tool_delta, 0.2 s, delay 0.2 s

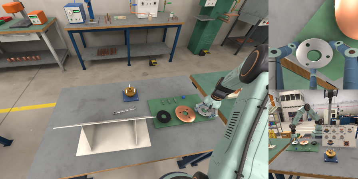R 487 661 418, 0 100 0, -37 0 93, 84, tips 0 -47 147, 43 26 147, -45 26 147. Base. Camera 1551, 0 73 69, 100 0 0

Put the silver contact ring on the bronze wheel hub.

R504504453500500501485t500503499i497498500m503496500 B500500500
